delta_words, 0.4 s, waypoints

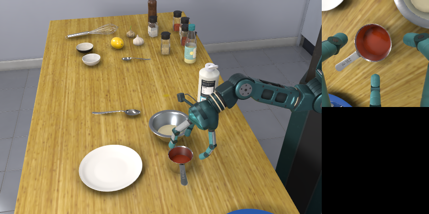R 82 757 805, -38 92 -6, 84 37 41, 97, tips 0 -57 153, 49 29 153, -49 29 153. Camera 1749, 0 61 80, 100 0 0

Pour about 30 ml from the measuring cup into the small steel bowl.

R right 2 down 3 near 5 tipaway 0 open 1t500500500i500500500m500500500
